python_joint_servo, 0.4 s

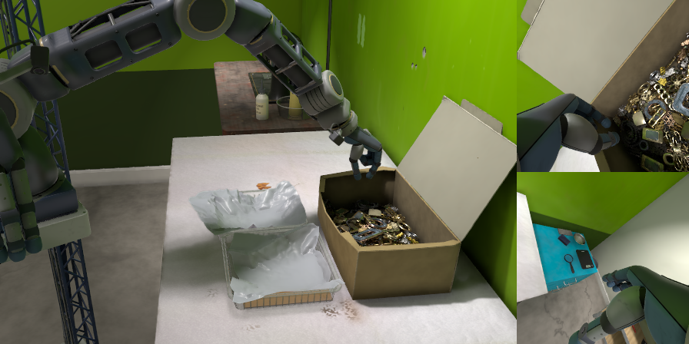R joints -19 10 12 114 -43 30 63, 639 67 381, 0 0 -100, 100 0 0, 81, tips 13 -10 103, 18 89 104, 3 90 105, -11 90 102. L joints 70 62 -14 74 64 16 -64, 372 802 118, -3 0 -100, -39 -92 1, 3, tips 12 -28 105, 13 -51 105, 5 -37 62, -9 -34 55. Torso joints 589. Camera 1139 8 645, -75 50 -43, 56 83 -1
right.servo_j([-0.332, 0.170, 0.207, 1.997, -0.742, 0.518, 1.096])
right.gripper.move(0.081)
right.move_thumb(0.013, -0.010, 0.103)
right.move_index(0.018, 0.089, 0.104)
right.move_middle(0.003, 0.090, 0.105)
right.move_ring(-0.011, 0.090, 0.102)
left.servo_j([1.227, 1.088, -0.236, 1.285, 1.114, 0.278, -1.120])
left.gripper.move(0.003)
left.move_thumb(0.012, -0.028, 0.105)
left.move_index(0.013, -0.051, 0.105)
left.move_middle(0.005, -0.037, 0.062)
left.move_ring(-0.009, -0.034, 0.055)
torso.move(0.589)

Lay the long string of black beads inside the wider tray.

left.servo_j([1.201, 1.155, -0.272, 1.180, 1.005, 0.335, -1.197])
left.gripper.move(0.004)
left.move_thumb(0.012, -0.027, 0.105)
left.move_middle(0.005, -0.036, 0.062)
